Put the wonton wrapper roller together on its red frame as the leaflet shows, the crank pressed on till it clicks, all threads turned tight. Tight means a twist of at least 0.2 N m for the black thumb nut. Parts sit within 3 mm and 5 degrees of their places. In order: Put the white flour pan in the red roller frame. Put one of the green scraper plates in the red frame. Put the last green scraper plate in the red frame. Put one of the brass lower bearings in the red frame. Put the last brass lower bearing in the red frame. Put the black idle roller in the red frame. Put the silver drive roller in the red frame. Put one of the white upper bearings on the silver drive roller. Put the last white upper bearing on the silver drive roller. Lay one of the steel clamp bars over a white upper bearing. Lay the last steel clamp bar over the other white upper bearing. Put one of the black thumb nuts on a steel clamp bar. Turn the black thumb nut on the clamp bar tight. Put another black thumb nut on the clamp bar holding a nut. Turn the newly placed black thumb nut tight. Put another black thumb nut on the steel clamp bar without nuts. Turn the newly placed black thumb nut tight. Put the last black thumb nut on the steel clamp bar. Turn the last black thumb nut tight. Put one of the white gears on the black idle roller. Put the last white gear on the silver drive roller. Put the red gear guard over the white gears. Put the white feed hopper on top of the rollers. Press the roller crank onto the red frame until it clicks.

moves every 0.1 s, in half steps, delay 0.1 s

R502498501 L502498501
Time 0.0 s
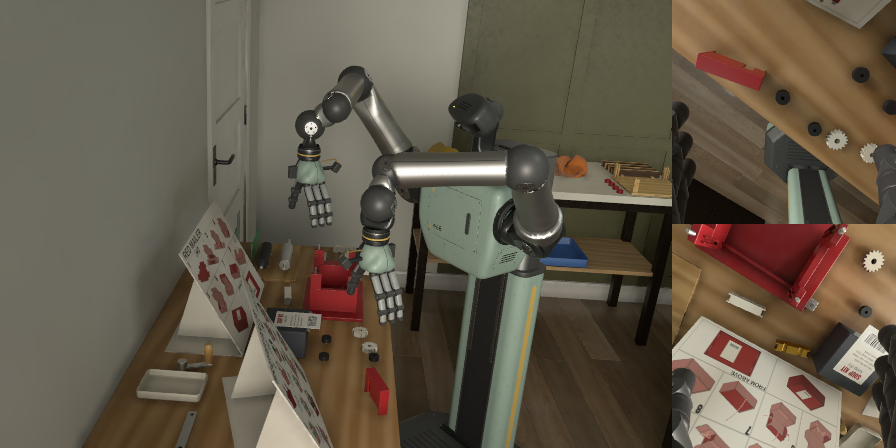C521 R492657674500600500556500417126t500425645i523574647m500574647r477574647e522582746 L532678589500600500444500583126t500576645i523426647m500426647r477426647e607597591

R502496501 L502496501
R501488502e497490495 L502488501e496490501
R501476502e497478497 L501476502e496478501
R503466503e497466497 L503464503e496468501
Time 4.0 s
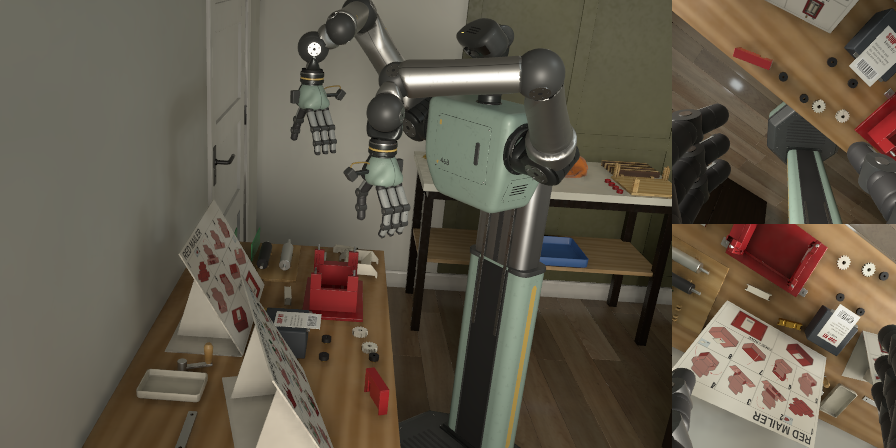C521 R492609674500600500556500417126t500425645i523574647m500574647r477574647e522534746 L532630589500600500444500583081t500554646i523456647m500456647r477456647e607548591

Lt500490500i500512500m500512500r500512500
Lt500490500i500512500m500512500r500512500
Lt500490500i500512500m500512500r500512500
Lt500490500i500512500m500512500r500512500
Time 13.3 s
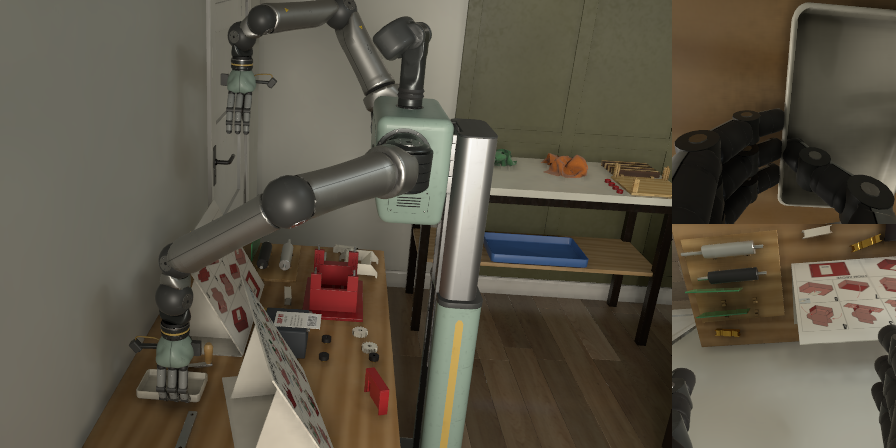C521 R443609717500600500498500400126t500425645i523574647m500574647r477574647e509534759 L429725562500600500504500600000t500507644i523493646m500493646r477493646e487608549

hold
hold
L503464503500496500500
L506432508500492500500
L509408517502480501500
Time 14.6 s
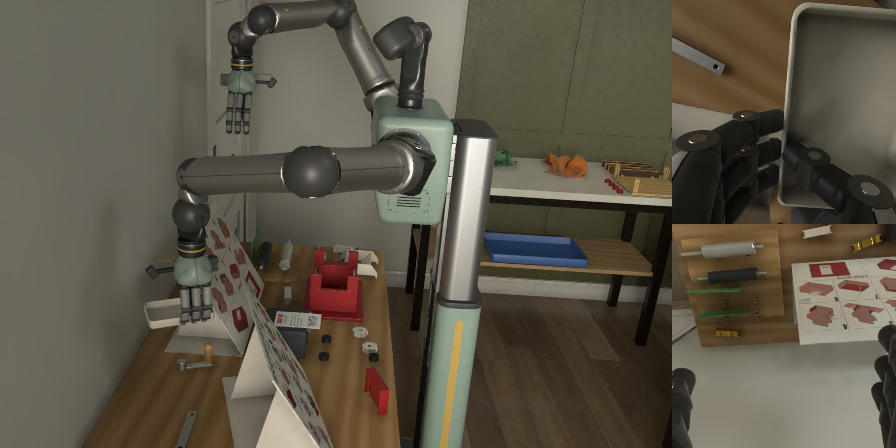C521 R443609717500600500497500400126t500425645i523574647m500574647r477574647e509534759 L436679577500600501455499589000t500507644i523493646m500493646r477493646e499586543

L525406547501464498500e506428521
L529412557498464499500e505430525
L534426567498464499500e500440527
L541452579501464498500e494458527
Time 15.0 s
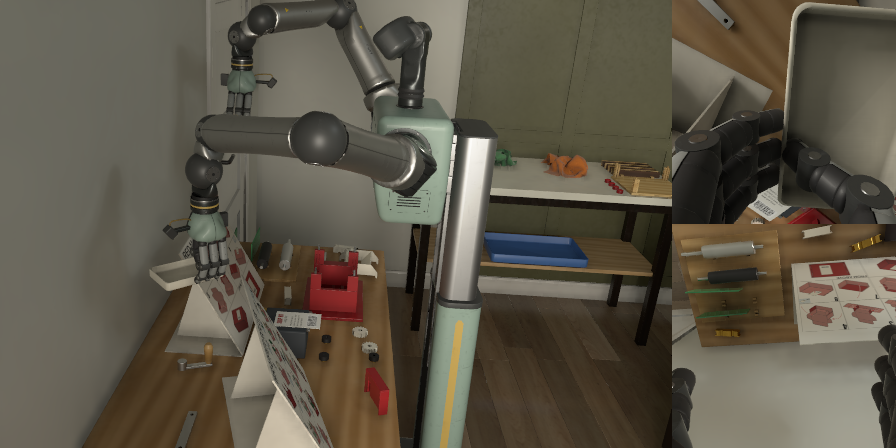C521 R443609717500600500498500400126t500425645i523574647m500574647r477574647e509534759 L442660588499600500432500573000t500507644i523493646m500493646r477493646e501571547

L546476589501464498500e488460532
L549492592501466498500e481468536
L550498597501464498500e472476537
L550510597501464498500e463490539
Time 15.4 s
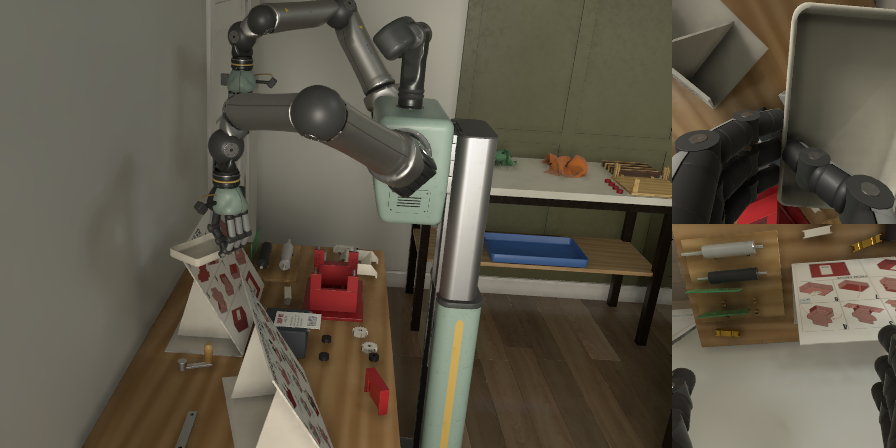C521 R443609717500600500498500400126t500425645i523574647m500574647r477574647e509534758 L452655608500600500415500553000t500507644i523493646m500493646r477493646e497564554

L548522592500464500500e456498543
L541544579502464501500e454510542
L537566570502462501500
L534578560502464499500
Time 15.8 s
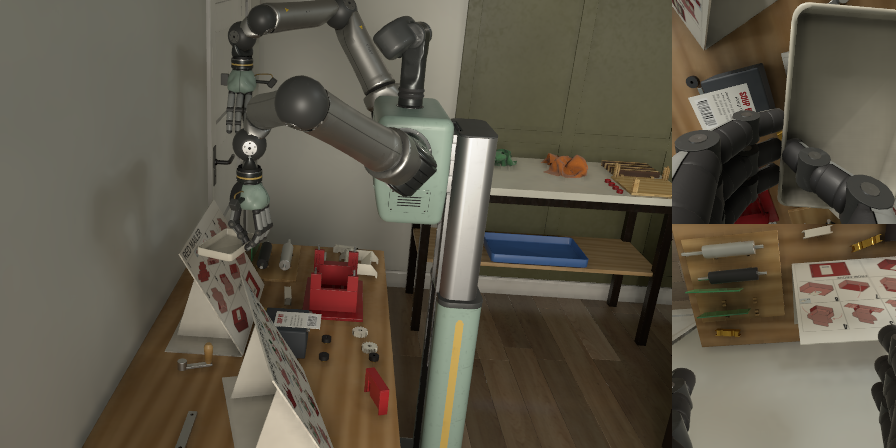C521 R443609718500600500498500400126t500425645i523574647m500574647r477574647e509534759 L462665628500600500403500524000t500507644i523493646m500493646r477493646e487566564

L528576552502466501500e443550543
L523562540500472500500
L517544528500480500500
L510522516
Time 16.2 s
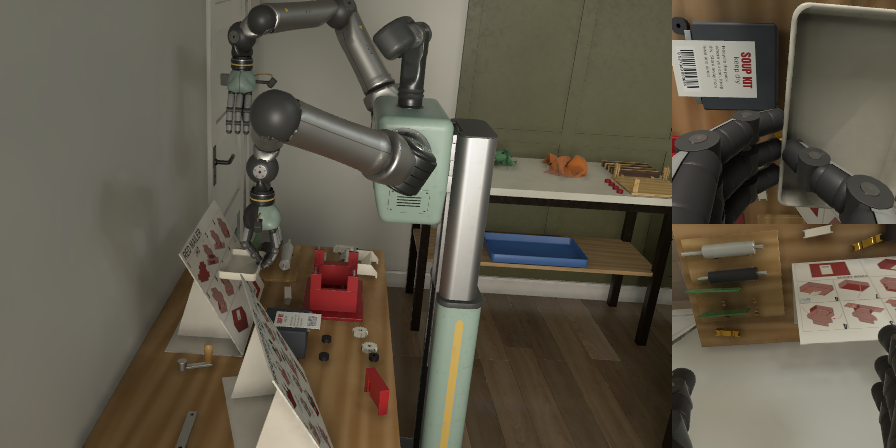C521 R443609718500600500498500400126t500425645i523574647m500574647r477574647e509534759 L466678637500600500400500505000t500507644i523493646m500493646r477493646e477574572

Lt500468477i500520490
hold
hold
hold
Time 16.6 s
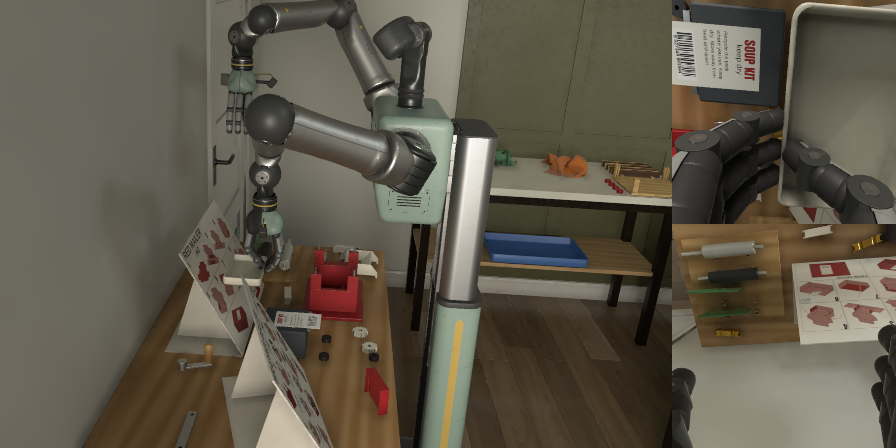C521 R443609718500600500498500400126t500425645i523574647m500574647r477574647e509534759 L467680638500600500400500503000t500507644i523493646m500493646r477493646e476575573

hold
hold
L501500498
hold
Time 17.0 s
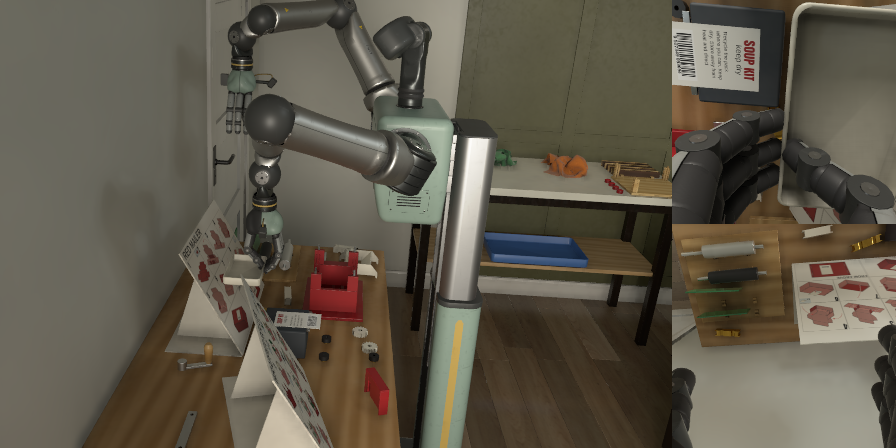C521 R443609718500600500497500400126t500425645i523574647m500574647r477574647e509534759 L467680638500600500400500503000t500507644i523493646m500493646r477493646e476575573

hold
hold
B498498500
B493492500
B486484500
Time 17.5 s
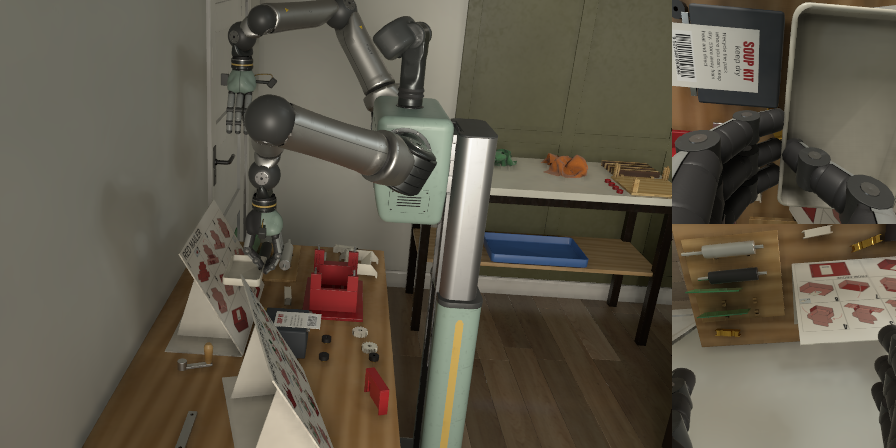C521 R443609718500600500497500400126t500425645i523574647m500574647r477574647e510534760 L467680638500600501400500503000t500507644i523493646m500493646r477493646e477575574

B478476499
B471468499
B466462499
B462457499
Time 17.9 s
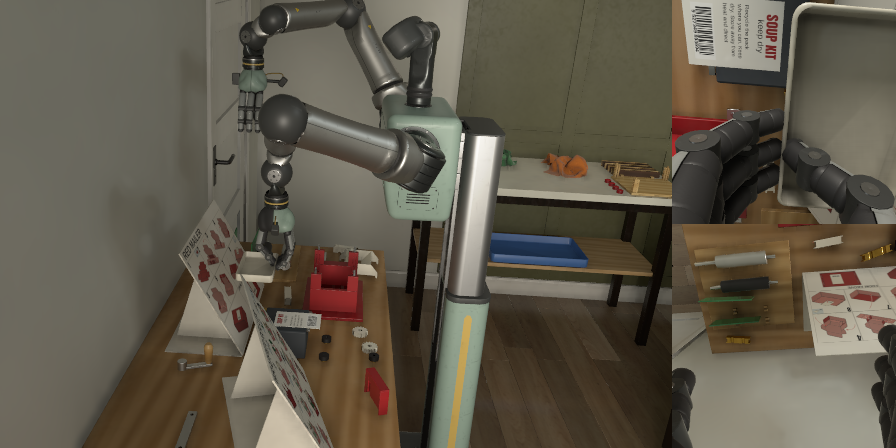C521 R454609729500600500497500400126t500425645i523574647m500574647r477574647e523534774 L478680650500600501400500503000t500507644i523493646m500493646r477493646e489575587

B459453499
B457451499
B457451499
B458453499
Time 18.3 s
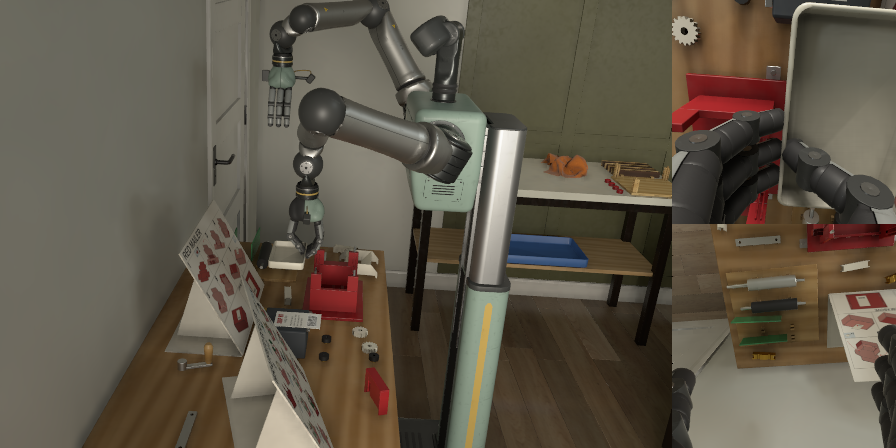C521 R473609750500600500497500400126t500425645i523574647m500574647r477574647e542534794 L496680671500600500400500504000t500507644i523493646m500493646r477493646e508575608

B460456499
B463460499
B470466499
B475472499
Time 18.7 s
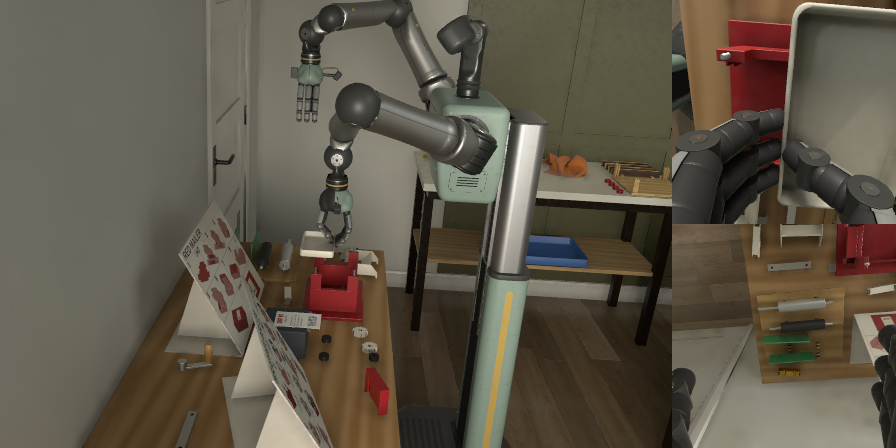C521 R492609770500600500497500400126t500425645i523574647m500574647r477574647e558534812 L514680690500600500400500504000t500507644i523493646m500493646r477493646e524575626

B482479500
B489487500
hold
hold
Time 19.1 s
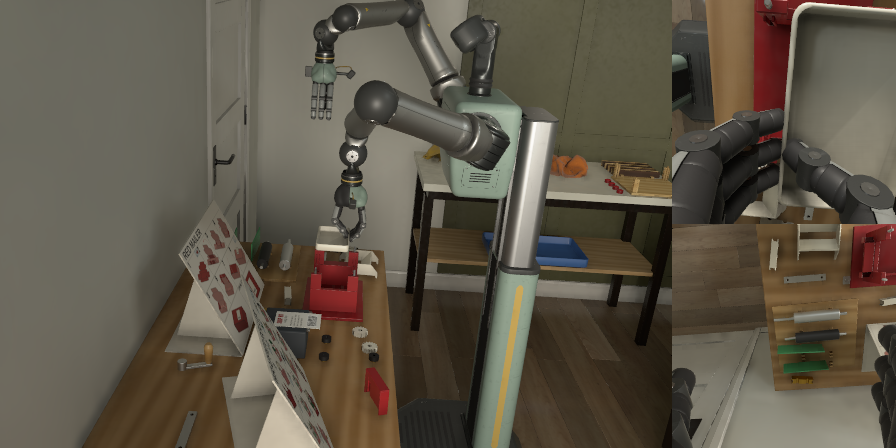C521 R498609778500600500497500400126t500425645i523574647m500574647r477574647e564534817 L521680698500600500400500504000t500507644i523493646m500493646r477493646e530575632

hold
hold
Lt500469478m500520490
hold
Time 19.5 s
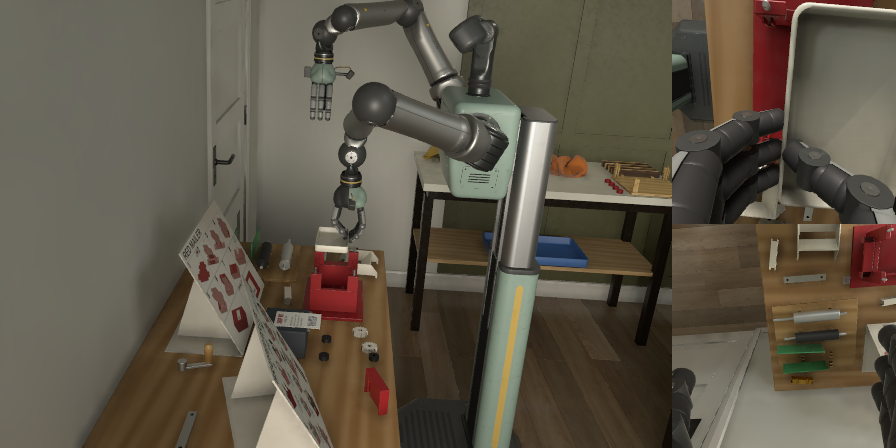C521 R497609777500600500497500400126t500425645i523574647m500574647r477574647e564534818 L520680697500600501400500504000t500507644i523493646m500493646r477493646e530575632

hold
hold
hold
hold
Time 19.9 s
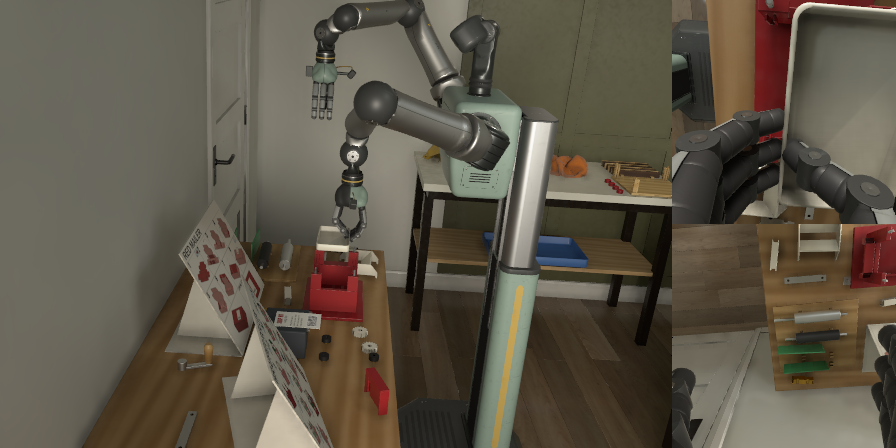C521 R498609777500600500497500400126t500425645i523574647m500574647r477574647e564534818 L521680697500600500400500504000t500507644i523493646m500493646r477493646e530575632

L508526500
L516556503
L518574503
L516580503500498500500
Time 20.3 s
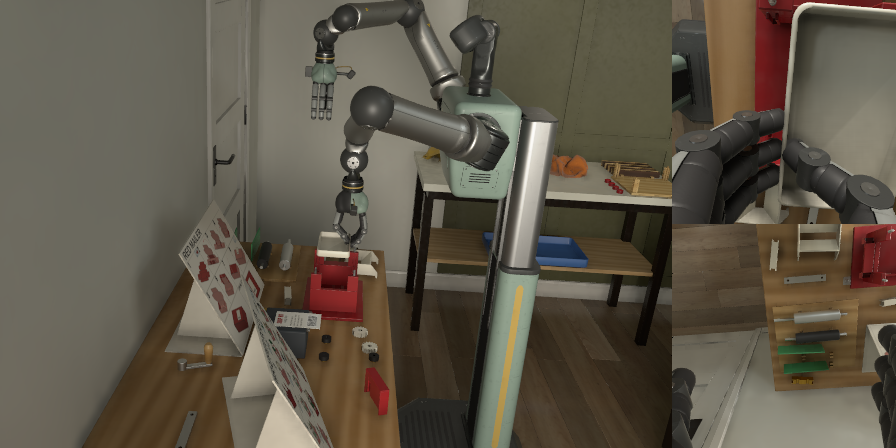C521 R498609777500600500497500400126t500425645i523574647m500574647r477574647e564534818 L523688698500600500400500504000t500507644i523493646m500493646r477493646e526583634

L510570501e481546515
L506552502e486532511
L504526501
hold
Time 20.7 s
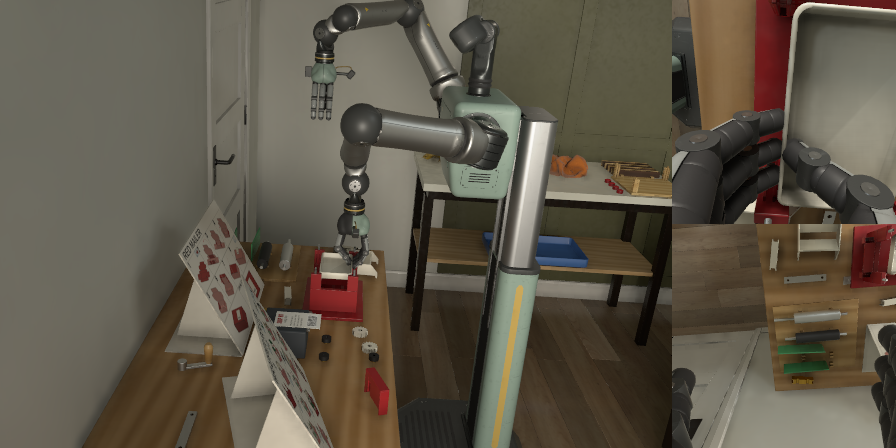C521 R498609777500600500497500400126t500425645i523574647m500574647r477574647e564534818 L524703698501600500400501503000t500507644i523493646m500493646r477493646e523590637

hold
hold
L498518499502500501500
L496538501504498499500
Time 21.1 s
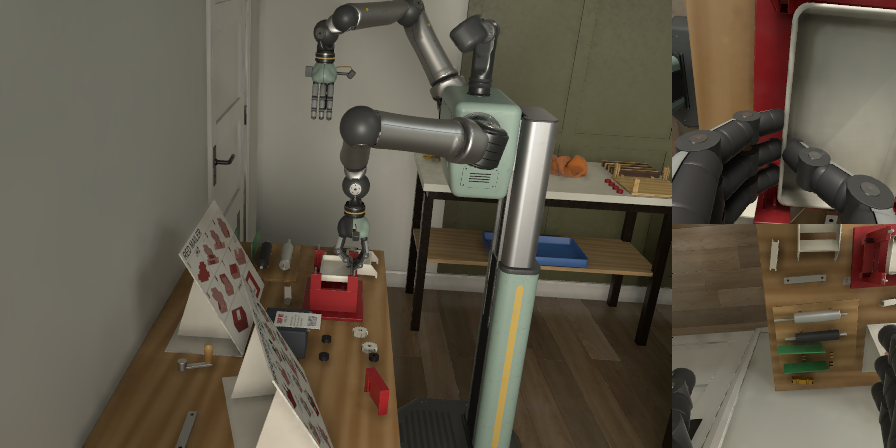C521 R498609777500600500497500400126t500425645i523574647m500574647r477574647e564534818 L524703698500600501400500503000t500507644i523493646m500493646r477493646e523592637

L499552502
L501556502
L502554501
L502550501e499554498
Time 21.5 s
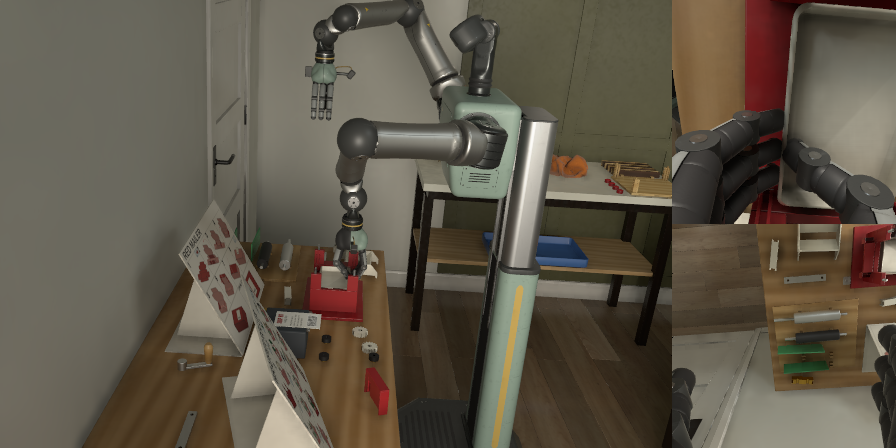C521 R498609777500600500497500400126t500425645i523574647m500574647r477574647e564534818 L524715699501600502400501502000t500507644i523493646m500493646r477493646e522601638

L502536501e501546496
L502520499
L502510501
L502508501
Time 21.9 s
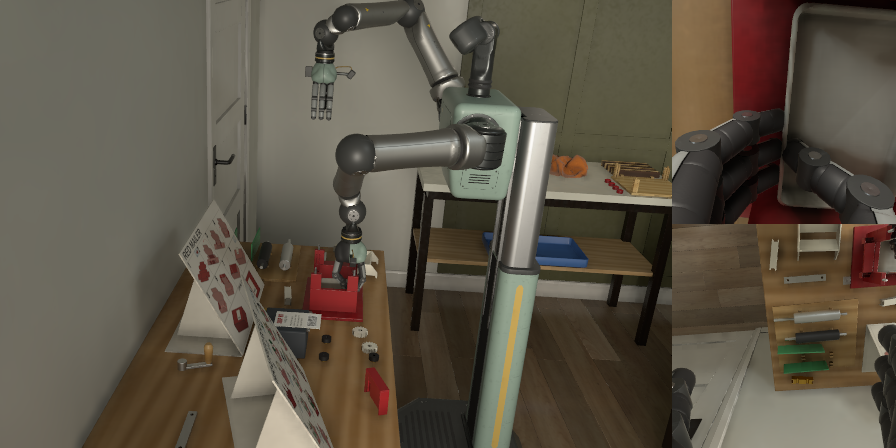C521 R498609777500600500497500400126t500425645i523574647m500574647r477574647e564535817 L524723698501600502400501502000t500507644i523493646m500493646r477493646e522608637

hold
hold
L502500501
hold
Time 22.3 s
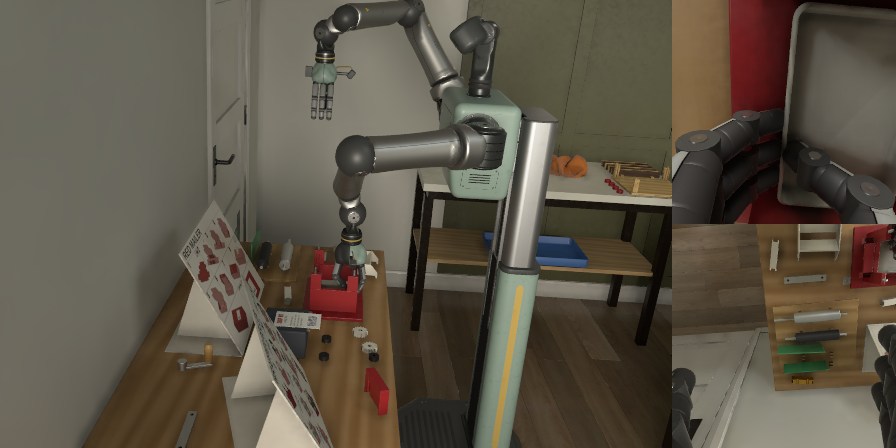C521 R498609777500600500497500400126t500425645i523574647m500574647r477574647e564535817 L524723699501600502400501502000t500507644i523493646m500493646r477493646e522608638

Lt500476485i500515492m500515492r500515492
Lt500491496i500505498m500505498r500505498
Lt500501500i500499500m500499500r500499500
hold
Lt500501500
Li500499500m500499500r500499500
Lt500503500i500497500m500497500r500497500
Lt500507500i500494500m500494500r500494500
Lt500509501r500495500
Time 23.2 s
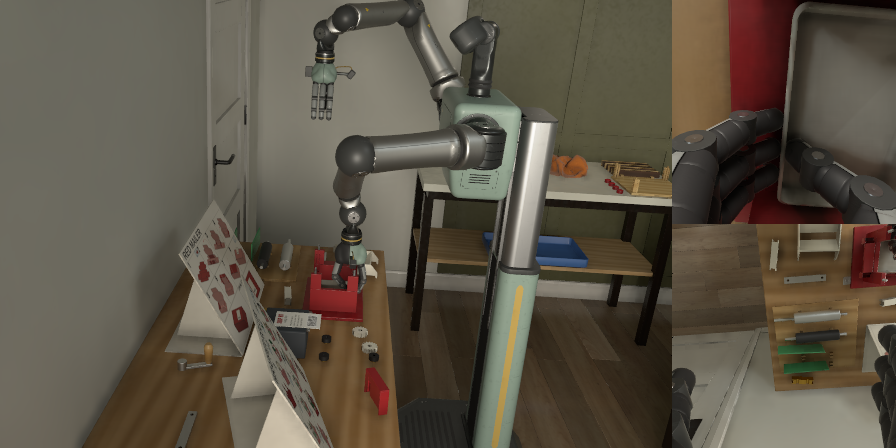C521 R498609777500600500497500400126t500425645i523574647m500574647r477574647e564535817 L524723699501600502400501502004t500510644i523489646m500488646r477488646e522608638

Lt500509501r500497500
L502498501t500509501
L500488500t500508501
L500474500t500506501
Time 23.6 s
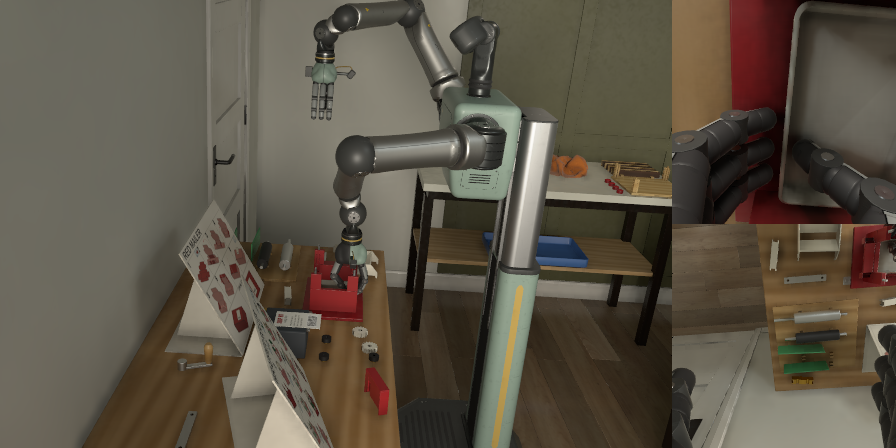C521 R498609777500600500497500400126t500425645i523574647m500574647r477574647e564535817 L524722699501600502400501502017t500519644i523485646m500485646r477485646e522607637

L502466499t500499500
L504466499t500496500
L502476501
hold
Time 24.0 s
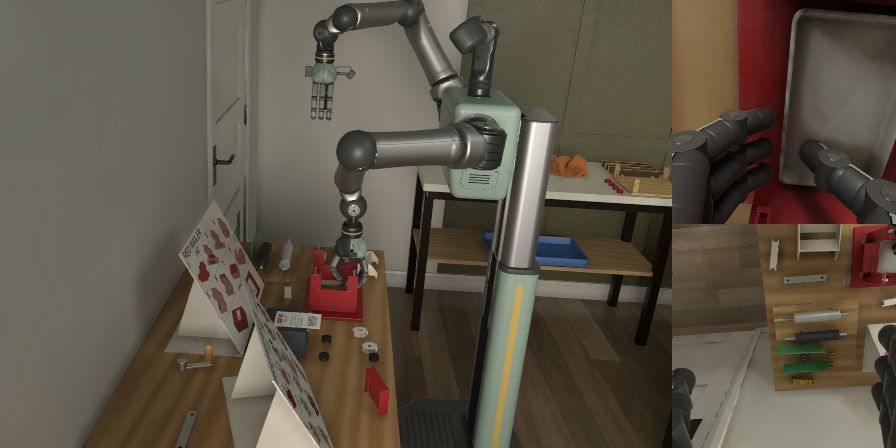C521 R498609777500600500497500400126t500425645i523574647m500574647r477574647e564535817 L524716699501600502400501502016t500518645i523485646m500485646r477485646e522603636

hold
hold
Rt500503500i500497500m500497500r500497500 L498474487
Rt500507500i500493500m500493500r500493500 L494448473
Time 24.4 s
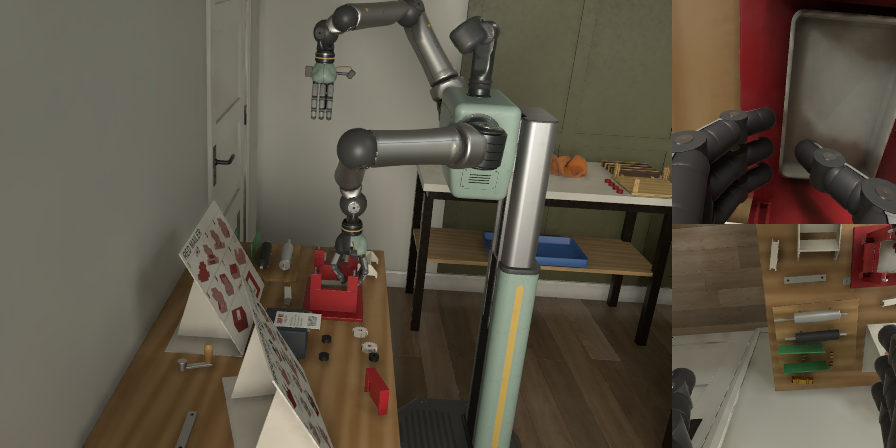C521 R498609777500600500497500400126t500425645i523574647m500574647r477574647e564535817 L523715698501600502400501502015t500517645i523485646m500485646r477485646e523602634

Rt500509500i500491500m500491500r500491500 L491432462
Rt500510500i500490500m500490500r500490500 L489420455e533442452
Rt500509500i500490500m500490500r500490500 L487416452
Rt500508499i500489499m500489499r500489499 L485418454498500499500
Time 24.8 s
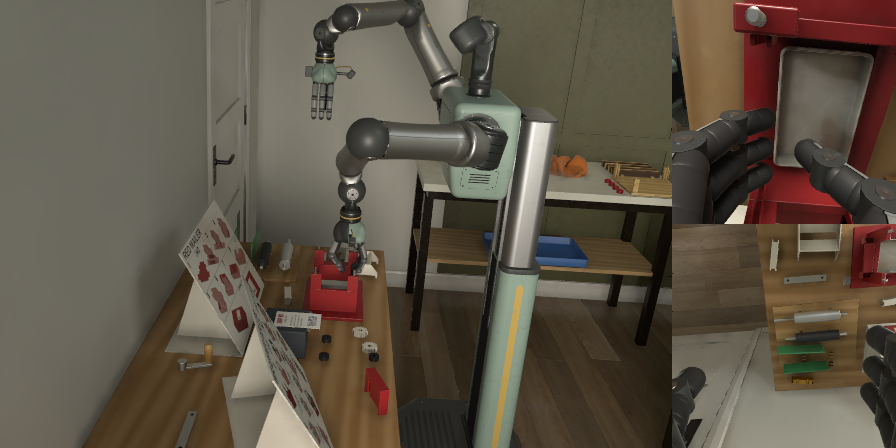C521 R498609777500600500497500400109t500435646i523562647m500562647r477562647e564534818 L520699690500600502400500502014t500517645i523485646m500485646r477485646e531590623

Rt500506499i500489499m500489499r500489499 L484420449
Rt500506500i500489500m500489500r500489500 L483418447498502501500
Rt500507500i500490500m500490500r500490500 L483420445
Rt500508499i500489500m500489500r500489500 L484424443e551466463
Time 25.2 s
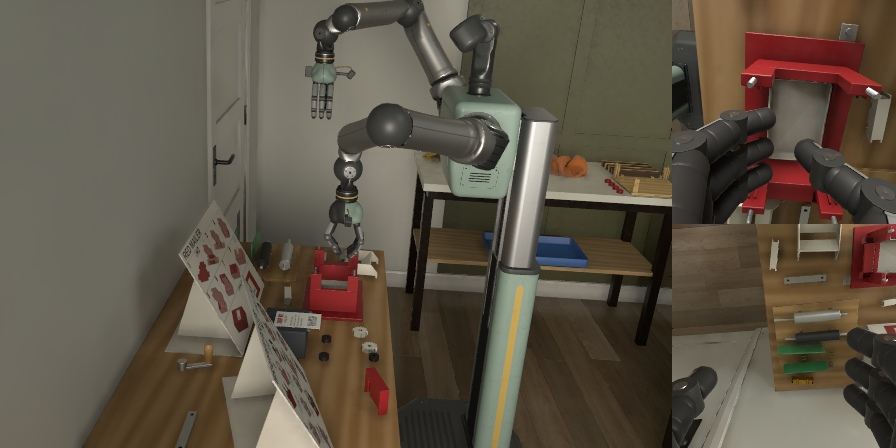C521 R498609777500600500497500400089t500443645i523549646m500549646r477549646e564534818 L517681678500600501400500503014t500517645i523485646m500485646r477485646e542581612

Rt500509500i500489500m500489500r500489500 L482426442e552466468
Rt500510500i500488500m500488500r500488500 L480424442e551458476
Rt500510500i500488500m500488500r500488500 L483426445e545462482
Rt500510500i500488500m500488500r500488500 L484430449498500501500e539464489
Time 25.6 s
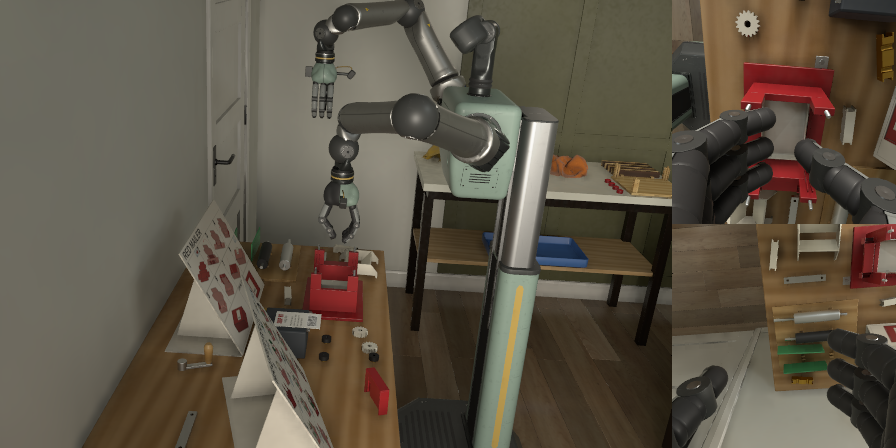C521 R498609777500600500497500400063t500454645i523534647m500534647r477534647e564534818 L512663663500600501400500503014t500517645i523485646m500485646r477485646e554573605

Rt500510500i500488500m500488500r500488500 L487446461e530466497
Rt500510500i500488500m500488500r500488500 L490460470e521476500
Rt500511500i500490500m500490500r500490500 L496478484
Rt500512500i500495500m500495500r500495500
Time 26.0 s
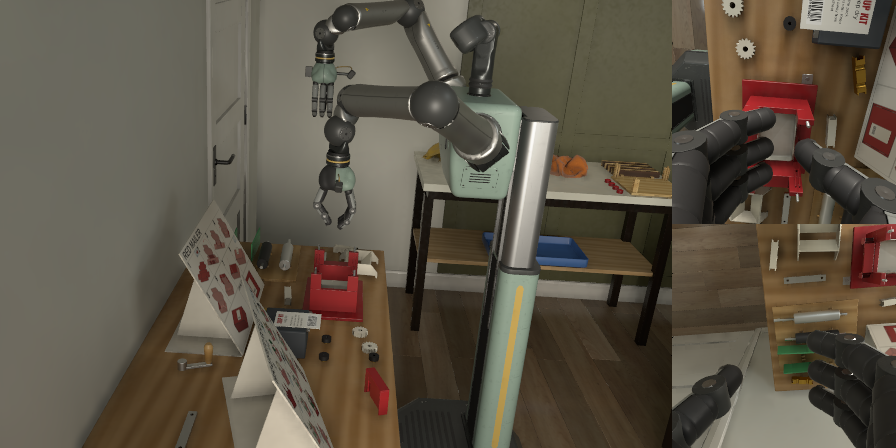C521 R498609777500600500497500400041t500463645i523522647m500522647r477522647e564534818 L510654657500600501400500503014t500517645i523485646m500485646r477485646e560568604

Rt500512500i500496500m500496500r500496500
Rt500512500i500498500m500498500r500498500
Rt500504499i500498500m500498500r500498500
Rt500515494i500491497m500491497r500491497
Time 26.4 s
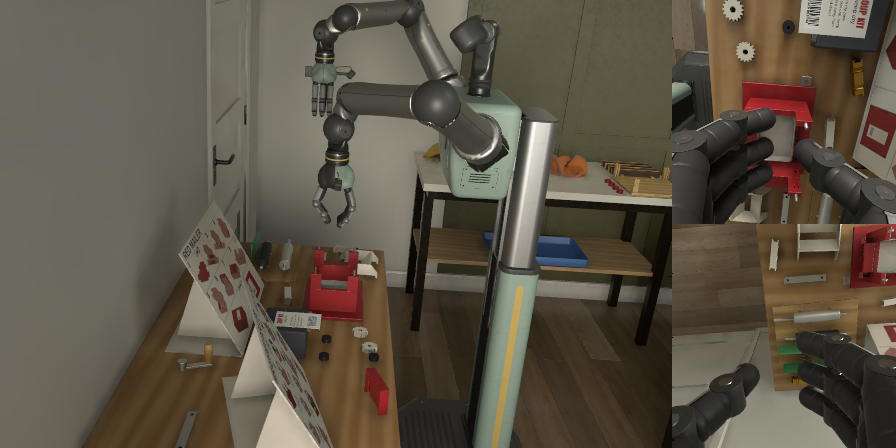C521 R498609777500600500497500400023t500476645i523517647m500517647r477517647e564534818 L510654656500600500400500503014t500517645i523485646m500485646r477485646e560568604

R505498504t500503500i500499500m500499500r500499500
R507498504t500503501i500502501m500502501r500502501 L505498504
Rt500503500i500501500m500501500r500501500
Rt500500501i500502501m500502501r500502501
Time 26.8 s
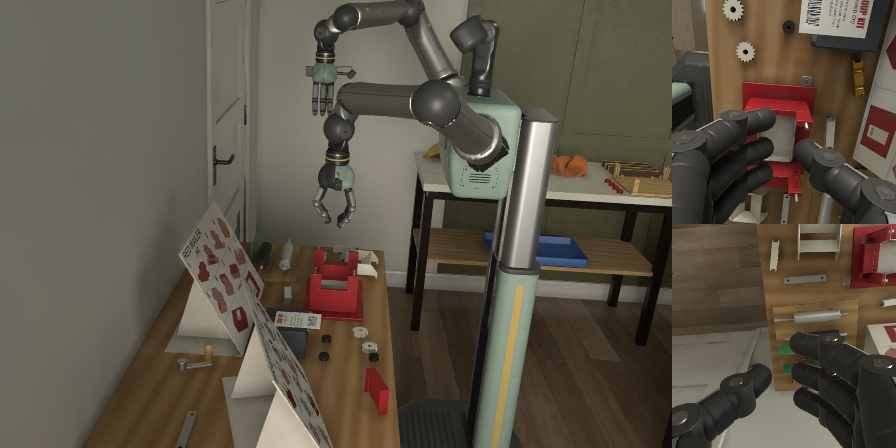C521 R498609777500600500497500400016t500481644i523515646m500515646r477515646e565534818 L510654657500600500400500503014t500517645i523485646m500485646r477485646e560568604

hold
Rt500499501
Ri500501500m500501500r500501500 L502498501 B502501500
B510506500
B522512500
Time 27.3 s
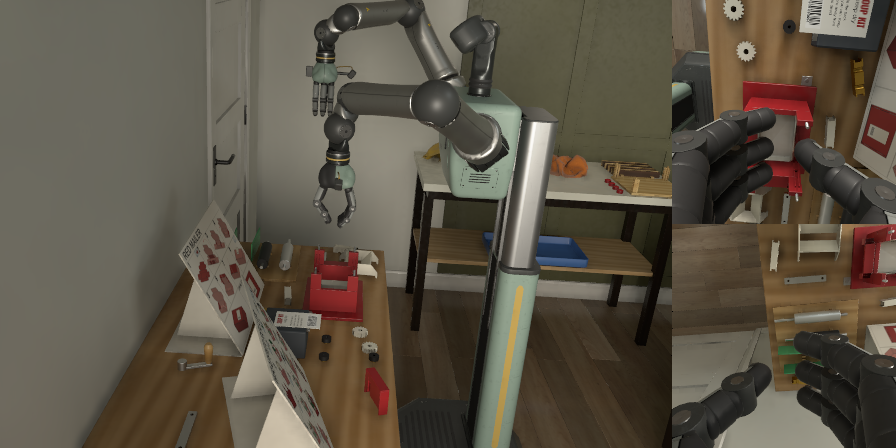C521 R498609777500600500497500400017t500482645i523516647m500516647r477516647e563534817 L510654656500600500400500503014t500517645i523485646m500485646r477485646e558568603

B534518499
B542523499
B546525500
B545524500
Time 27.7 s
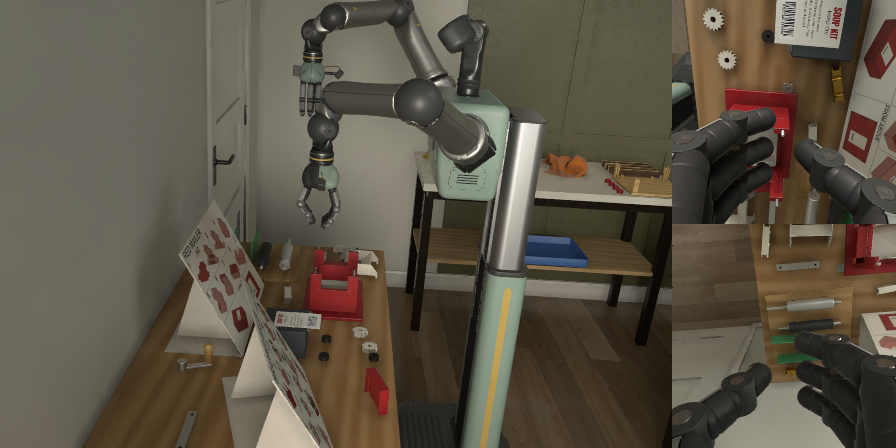C521 R482609770500600500496500400017t500482645i523516647m500516647r477516647e545535808 L493654649500600500400500503014t500517645i523485646m500485646r477485646e540568595

B541522500
B533519499
B523513499
B511506500
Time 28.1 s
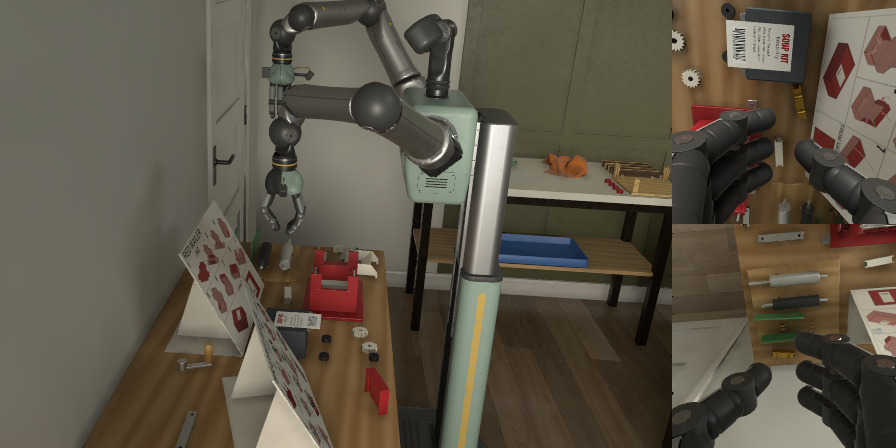C521 R465609760500600500496500400017t500482645i523516647m500516647r477516647e531534801 L476654639500600501400500503014t500517645i523485646m500485646r477485646e525568587

hold
hold
R505498504
hold
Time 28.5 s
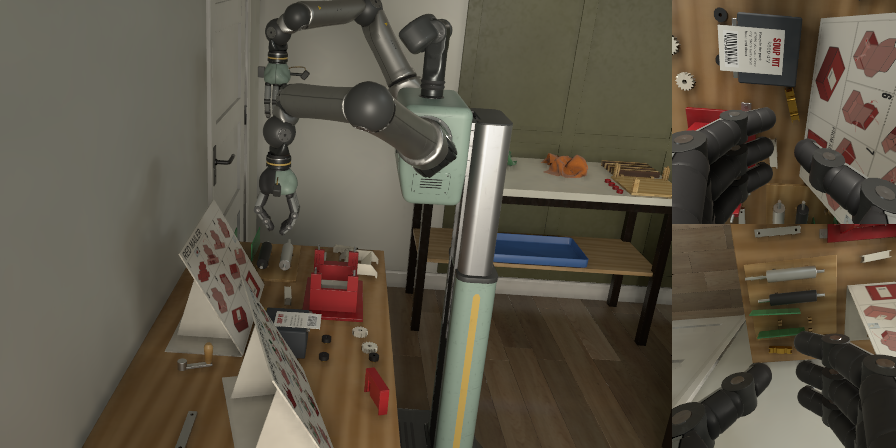C521 R465609760500600500496500400017t500482645i523516647m500516647r477516647e530534801 L475654639499600500400499503014t500517645i523485646m500485646r477485646e525568586

hold
hold
hold
hold
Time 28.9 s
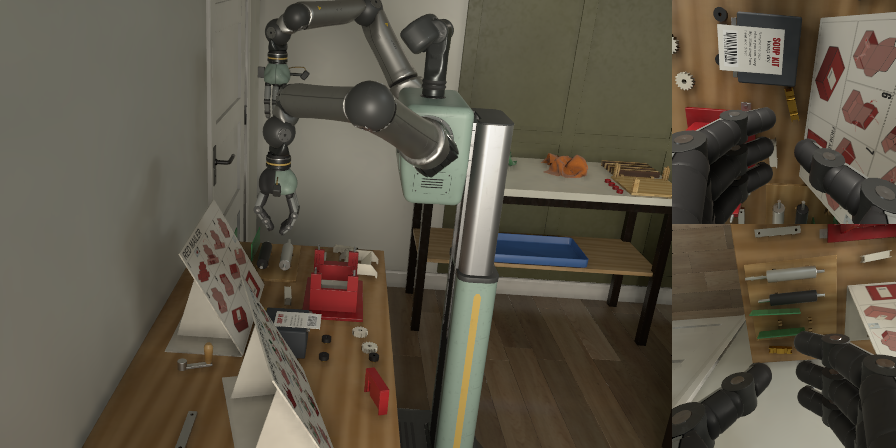C521 R463609760500600500496500400017t500482645i523516647m500516647r477516647e530534800 L474654639500600500400500503014t500517645i523485646m500485646r477485646e524568587

hold
R500530508500486500500
R490564514501470498500
R484586518499458498500
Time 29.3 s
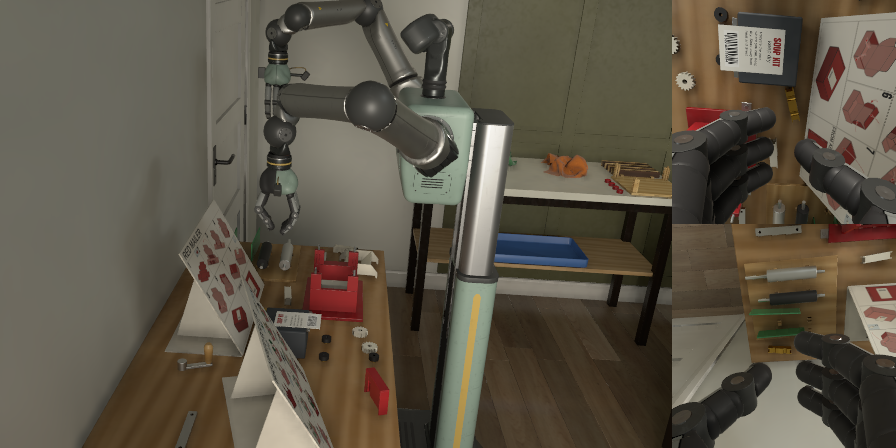C521 R463616761501600501507500400017t500482645i523516647m500516647r477516647e527537802 L475654639500600500400500503014t500517645i523485646m500485646r477485646e524568586

R483598522499452498500e457546531
R487604523499448498500e451554529
R487600521496450499500e451560529
R487600521496450499500e450566527
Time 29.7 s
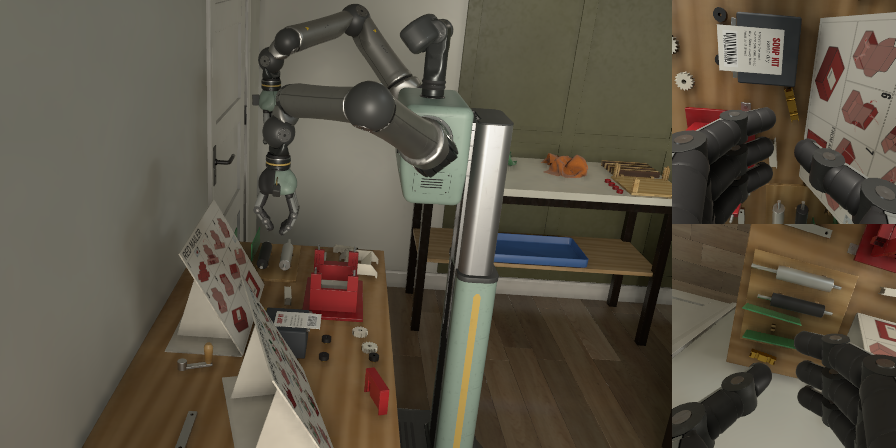C521 R459636765503600500540499408017t500482645i523516647m500516647r477516647e518548809 L474654639500600500400500503014t500517645i523485646m500485646r477485646e524568586

R485600521498450499500e449568522
R485602521498450499500e452572519
R485600521498450499500e456576516
R485602523497450497500e459574511
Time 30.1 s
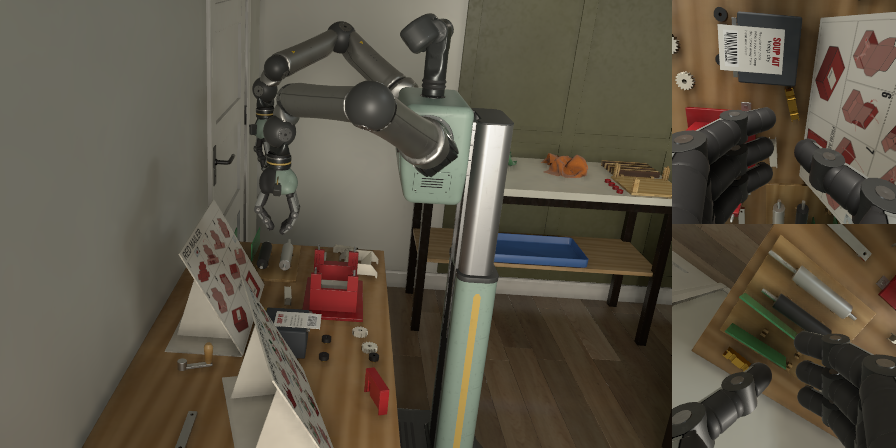C521 R455659769505600500571496430017t500482645i523516647m500516647r477516647e508564814 L475654639500600500400500503014t500517645i523485646m500485646r477485646e524568586

R485600521496450499500e463570504
R485600521496450499500e466572502
R485600521496450499500e468576501
R486600519496450499500e471582500
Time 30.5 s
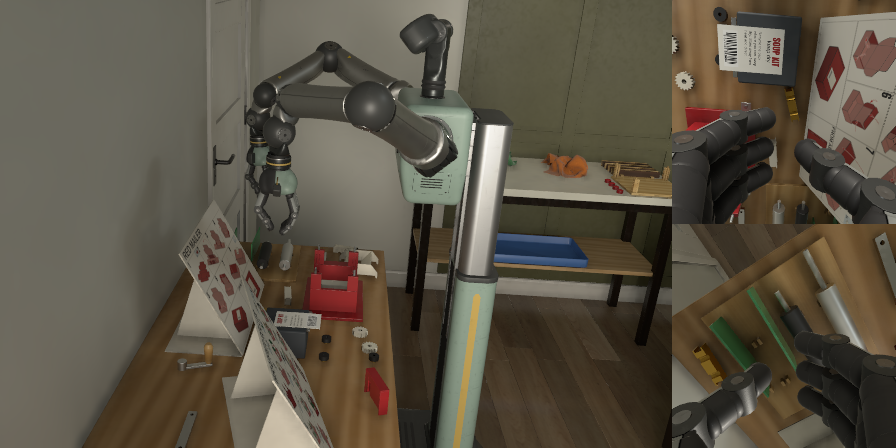C521 R451681774507600499592493462017t500482645i523516647m500516647r477516647e500580815 L475654639500600500400500503014t500517645i523485646m500485646r477485646e525568586

R489596515496452499500e476578497
R495580511498466499500e482568497
R499560504498480501500e489550497
R502532501499490502500e493528496
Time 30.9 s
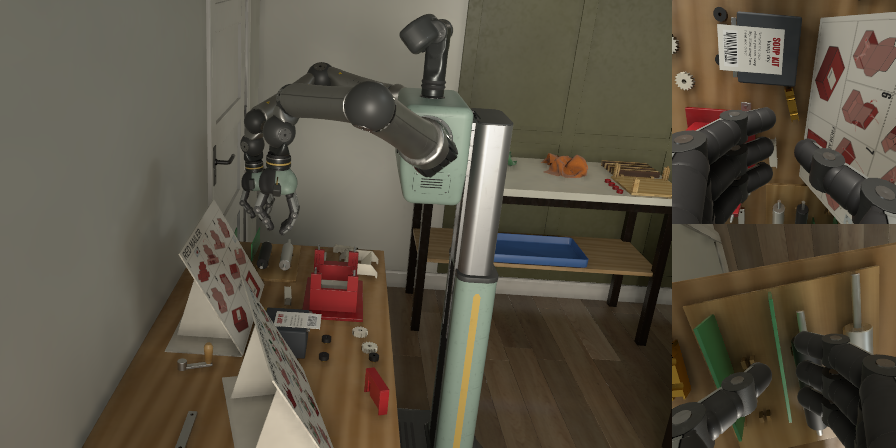C521 R449701777509600499599491491017t500482645i523516647m500516647r477516647e496594815 L475654639500600500400500503014t500517645i523485646m500485646r477485646e525568586

hold
hold
hold
hold
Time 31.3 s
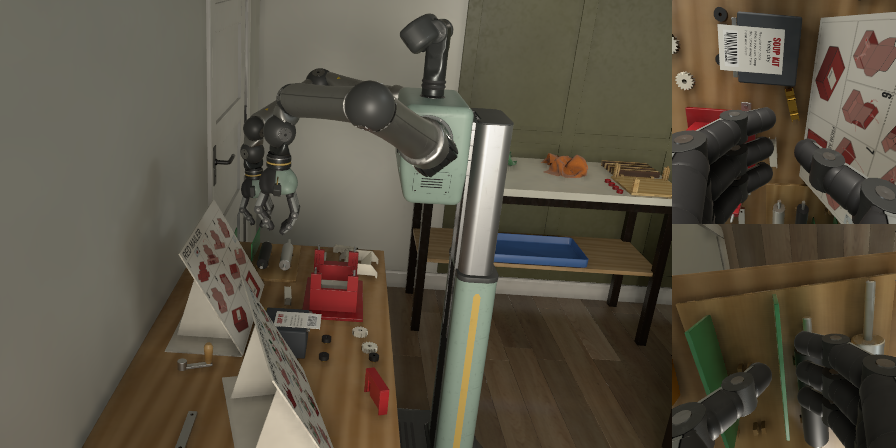C521 R449704777508600500599492494017t500482645i523516647m500516647r477516647e496595815 L475654639500600500400500503014t500517645i523485646m500485646r477485646e525568586

hold
hold
R500498500
hold
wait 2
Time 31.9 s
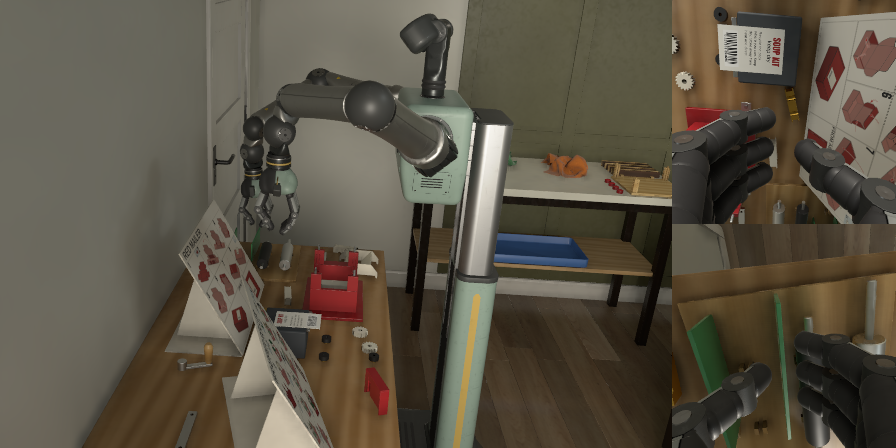C521 R448704777508600500599492494017t500482645i523516647m500516647r477516647e496595814 L475654639500600500400500503014t500517645i523485646m500485646r477485646e524568586

R504502501
R504506501
R504510501
R502510501
R502510501
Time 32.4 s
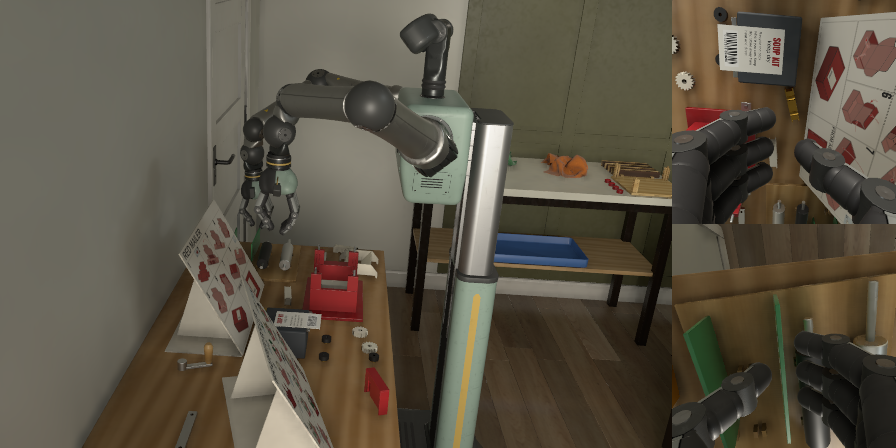C521 R449705777508600500599492494017t500482645i523516647m500516647r477516647e496596814 L475654639500600500400500503014t500517645i523485646m500485646r477485646e524568586

R502508501
R504510501
R504510501
R504510501
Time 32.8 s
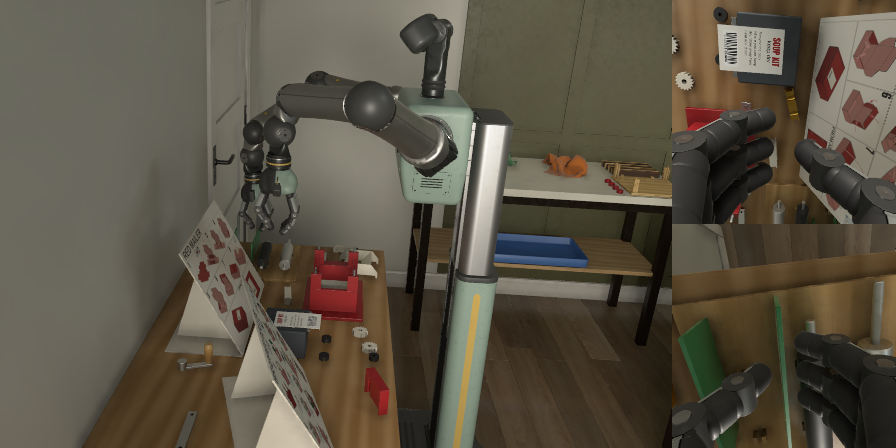C521 R449708777509600500599491494017t500482645i523516647m500516647r477516647e496598814 L475654639500600500400500503014t500517645i523485646m500485646r477485646e525568586

R502510501
R502510501
R502508501
R502508501
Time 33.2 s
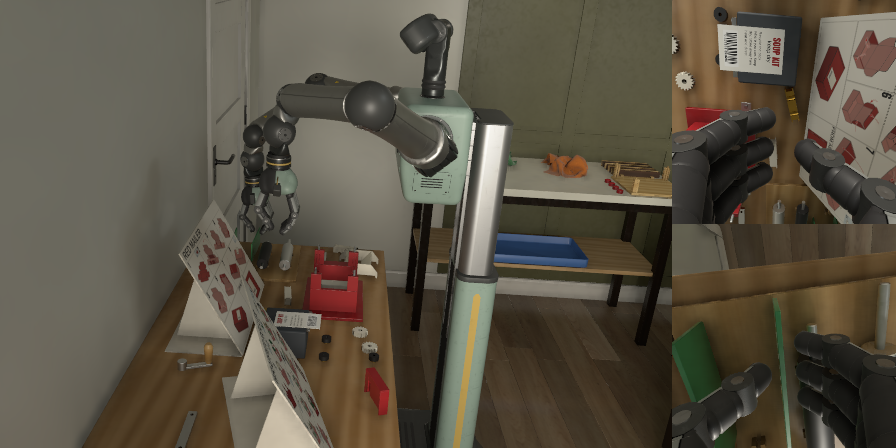C521 R449710777508600500599492494017t500482645i523516647m500516647r477516647e495599814 L475654639500600500400500503014t500517645i523485646m500485646r477485646e525568586

R502510501
R504510501
R504510501
R502510501
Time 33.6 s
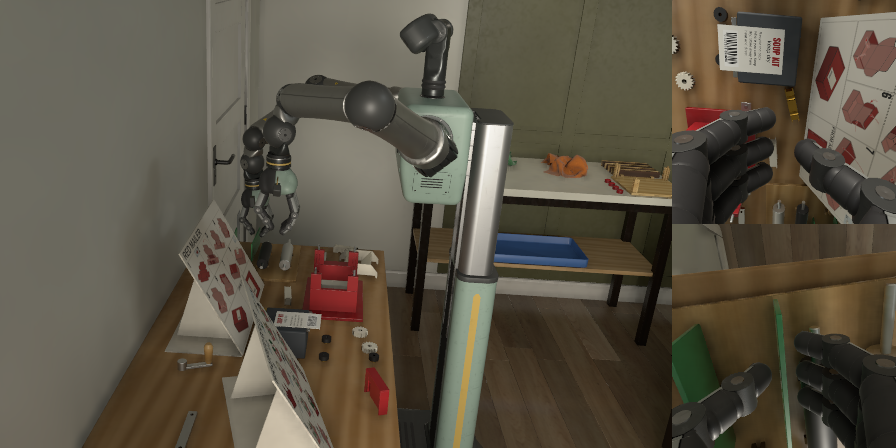C521 R449713777508600500599492494017t500482645i523516647m500516647r477516647e495601813 L475654639500600500400500503014t500517645i523485646m500485646r477485646e525568586

R502508501
hold
hold
hold
